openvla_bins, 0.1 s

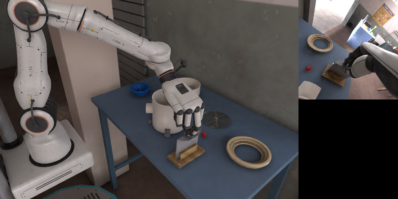R 147 109 822, 8 89 45, 58 32 -75, 0, tips 22 55 176, 35 74 179, 9 75 177, -14 57 87, -30 57 78. Base. Camera 664, -2 -85 -53

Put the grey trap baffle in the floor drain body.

128 128 128 128 128 128 0 128 128 128 128 128 128 128 128 128 128 128 128 128 128 128 128 128 128
